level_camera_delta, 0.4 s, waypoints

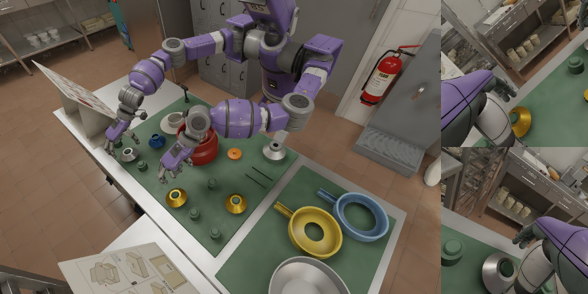R -412 657 553, -1 100 -1, -78 -1 -62, 87, tips 15 -4 124, 24 97 126, 6 97 125, -10 40 66. L -170 612 404, 0 100 0, 80 0 60, 87, tips 15 4 124, 24 -97 125, 6 -97 125, -10 -40 66. Base. Camera 1585, -3 77 64, 100 4 0

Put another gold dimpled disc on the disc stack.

R500500500500500500501t500500500m500500500r500500500 L485543449499487501501i500500500m500500500r500500500 B500500500
